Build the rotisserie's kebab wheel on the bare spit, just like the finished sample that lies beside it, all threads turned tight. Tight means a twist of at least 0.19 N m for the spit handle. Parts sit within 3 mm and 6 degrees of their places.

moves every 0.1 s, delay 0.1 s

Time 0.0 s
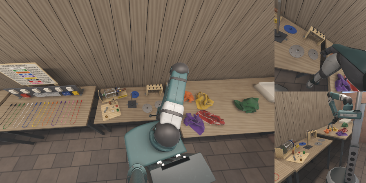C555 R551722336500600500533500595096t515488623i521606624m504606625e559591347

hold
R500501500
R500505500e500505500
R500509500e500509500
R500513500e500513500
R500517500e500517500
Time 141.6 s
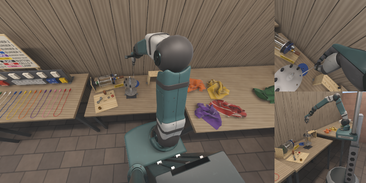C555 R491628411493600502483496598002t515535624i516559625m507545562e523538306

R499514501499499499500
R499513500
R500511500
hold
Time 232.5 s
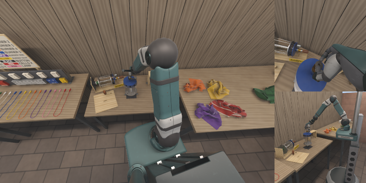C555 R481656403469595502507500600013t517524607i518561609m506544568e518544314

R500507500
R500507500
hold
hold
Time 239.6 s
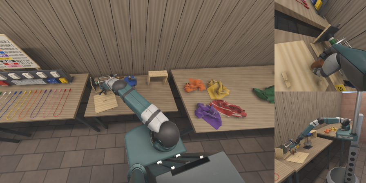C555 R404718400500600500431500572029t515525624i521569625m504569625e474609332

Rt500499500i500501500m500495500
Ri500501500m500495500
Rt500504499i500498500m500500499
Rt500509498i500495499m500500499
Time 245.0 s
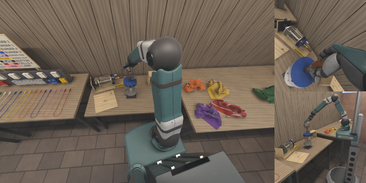C555 R481644401503600497464504593041t515519625i521575625m504574625e518541309

R499500500498494495500t500496500
R498501500495490492500
R498501501493485488500
R497501501492479486500t500501500
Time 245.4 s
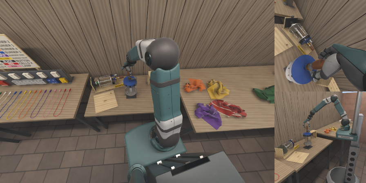C555 R481644401513599492453513587053t515513625i521580625m504581625e517542310

R497501501490475485500
R498501500489473485500
R498502500489473486500
R498502500488472488500
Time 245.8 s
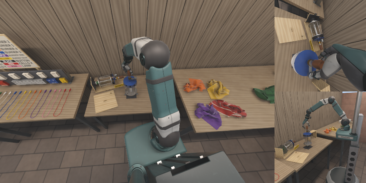C555 R481644401539591488430538561052t515513625i521580625m504581625e514547317

R498501500488473489500
R499501500488476491500
R500501499490479493500
R500501499493485496500
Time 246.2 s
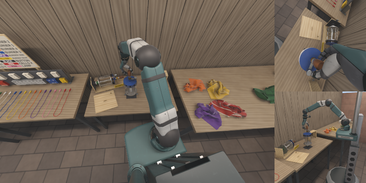C555 R481644401556582492421557522052t515514625i521580625m504581625e509555325

R500500500495490497500
R500501500497495499500
hold
hold
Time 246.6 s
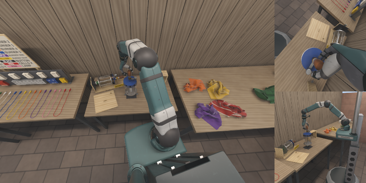C555 R481644401560580494420560508052t515514625i521580625m504581625e507559328

hold
hold
Rt500505500i500495500m501495500
hold
Rt500505500i500495500m500495500
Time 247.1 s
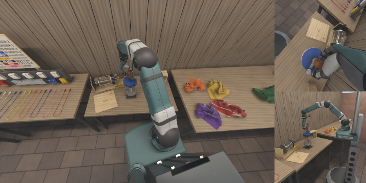C555 R481644401560580494420560508047t515516625i521578626m504578625e507559328

Rt500505500i499500500m500495500
Rt500505500i500501500m500495500
Rm500499500
Rt500502499i500496499
Rt500505499i500493499m500498499
Rt501509498i500491499m500496499
Rt500508498i500493499
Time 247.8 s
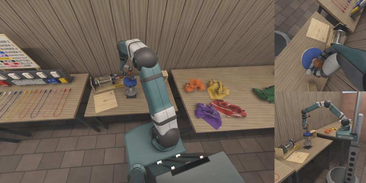C555 R481644401560580494420560508040t515521624i521577625m504575626e507559328

R500499500500502500500t500506499i499495499
R499500501500513500500
R498500503499526500500t501506499
R499500504499540500500t501508498i500494499
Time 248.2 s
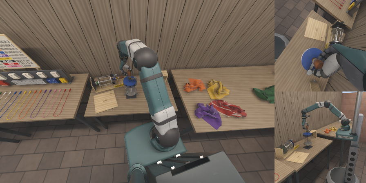C555 R480645401558580486422560519038t515521624i521575625m504574625e507559329

R501500505500550500500t501510498
R502499505500554500500
R503500504500555500500t502510499i499496500
R504500504500555500500
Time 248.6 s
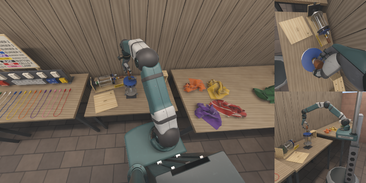C555 R480645402533580450456560567038t514521624i522574625m504573625e509561331

R505500503500554500500
R505500502500554500500
R505500500499554500500
R505500499499553500500
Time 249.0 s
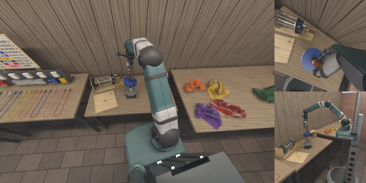C555 R481645402485580442520560577038t514521624i521574625m504573625e512558330

R505500498500552500500
R504500497500552500500
R503500496499551500500
R503500496499550500500
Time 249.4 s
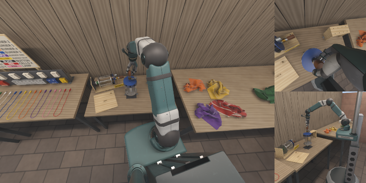C555 R481645402448580470569560540038t515521624i521574625m504574625e515553325

R502500495499550500500
R501500495499550500500
R500500495499549500500
R499500495500548500500
